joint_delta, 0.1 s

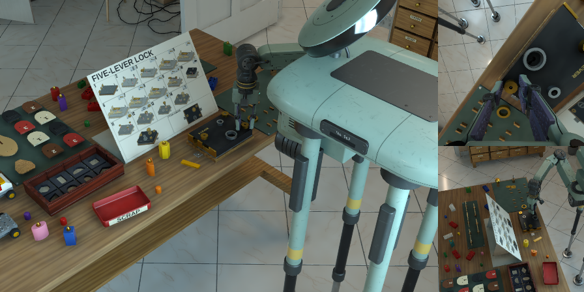R joints 89 104 -74 138 -69 90 -78, 518 -88 864, 0 0 -100, 78 62 0, 31. Torso joints 581. Base. Camera -488 1015 1960, 56 -54 -63, -70 -71 0

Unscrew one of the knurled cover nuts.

R513545486500519458767500 B500500500
